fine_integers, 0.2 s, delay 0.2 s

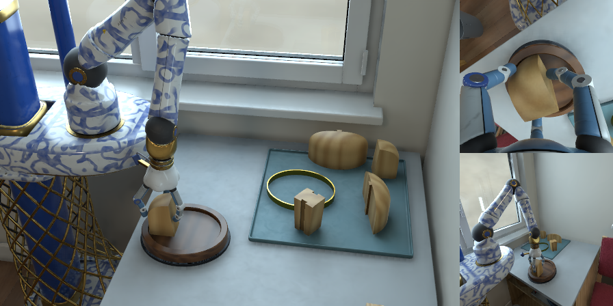R 282 -162 88, -9 2 -100, 86 51 -7, 63, tips 0 -45 146, 23 13 146, -39 25 146. Base. Camera 703 -1321 1112, -16 80 -57, 98 18 -2
28173,-16173,8797,-15098,-26591,446,6338,0,-4547,14629,2342,1343,14572,-3950,2472,14606,0,0,0

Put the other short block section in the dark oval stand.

28177,-16180,8798,-15097,-26589,443,8945,0,-5229,14638,4428,2493,14675,-4596,2651,14622,-1,-1,0
